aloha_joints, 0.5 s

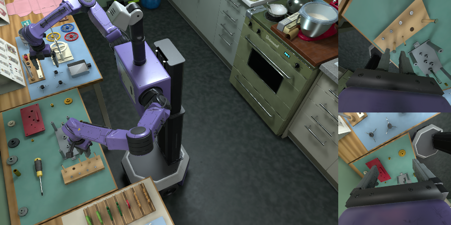R joints 159 49 31 102 -20 -103 -13, 470 -310 261, 0 0 -100, -97 26 0, 94. L joints 133 49 46 117 -45 -84 -62, 445 209 116, 0 0 -100, 64 -77 0, 28. Torso joints 736. Base. Camera 389 988 1309, -28 -54 -79, -90 44 1
[2.321, 0.854, 0.799, 2.043, -0.784, -1.463, -1.081, 0.29, 2.770, 0.849, 0.539, 1.783, -0.350, -1.798, -0.233, 1.00, 0.736, 0.000, 0.000, 0.000]

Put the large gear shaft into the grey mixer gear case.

[2.304, 0.853, 0.791, 2.046, -0.810, -1.442, -1.083, 0.29, 2.770, 0.848, 0.539, 1.783, -0.350, -1.798, -0.233, 1.00, 0.736, 0.000, 0.000, 0.000]
